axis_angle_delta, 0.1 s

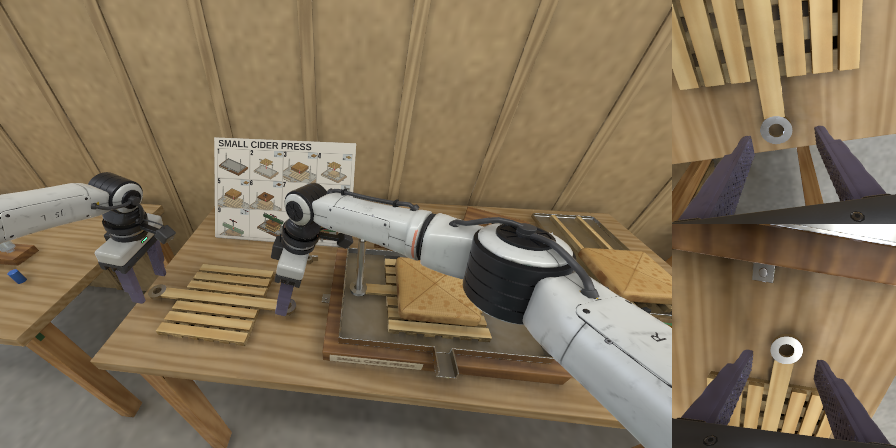R 542 114 793, 2 26 -97, -100 9 0, 70. L 574 441 793, 2 20 -98, -99 10 0, 69. Base. Head 0 38. Camera 156 0 1298, 79 0 -62, 0 -100 0

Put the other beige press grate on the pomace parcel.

right position: 0.0 -0.1 -0.2; rotation: -0.06 -0.07 -1.00 0.3
left position: 0.2 0.0 -0.1; rotation: 0.06 0.03 -1.00 0.2
base: 0.0 0.0 0.0
